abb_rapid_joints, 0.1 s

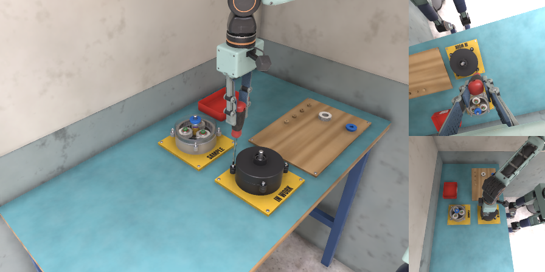R joints 26 44 65 87 -41 75 -137, 545 136 1095, 0 0 -100, -1 100 0, 31. Torso joints 417. Base. Camera 83 720 1583, 56 -57 -60, -72 -70 -1
MoveAbsJ [25.6,44.3,64.9,86.6,-40.8,75.4,-136.9], vmax, fine, tool0;
g_MoveTo 31.5;
Set_torso [417.0];
Set_base [0.0,0.0,0.0];

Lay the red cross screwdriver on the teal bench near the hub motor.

MoveAbsJ [25.5,43.1,65.0,85.9,-40.1,76.0,-135.3], vmax, fine, tool0;
g_MoveTo 0.2;
